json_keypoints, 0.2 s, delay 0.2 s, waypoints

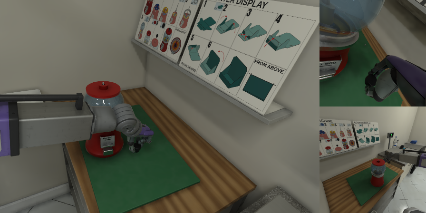R 705 -245 97, 0 0 -100, 100 4 0, 26, tips 15 24 122, 24 65 123, 6 66 123, -8 29 70, -16 30 60. Base. Camera 203 -587 646, 76 40 -51, 53 -84 12
{"arm": {"points": [705.2, -244.7, 216.9, 682.0, -245.9, 96.9, 728.2, -243.8, 96.9], "thumb": [14.7, 24.1, 121.8], "index": [24.0, 65.1, 123.1], "middle": [6.1, 65.6, 122.6], "ring": [-7.9, 28.7, 69.5], "little": [-16.3, 30.3, 60.4]}, "base": [0.0, 0.0, 0.000]}

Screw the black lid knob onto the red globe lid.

{"arm": {"points": [705.2, -233.5, 271.6, 689.3, -236.1, 151.6, 720.6, -231.2, 151.5], "thumb": [16.8, 43.8, 115.9], "index": [22.2, 53.5, 120.3], "middle": [5.9, 57.0, 119.6], "ring": [-8.0, 28.0, 66.5], "little": [-16.3, 30.6, 58.4]}, "base": [-0.2, -0.3, 0.001]}
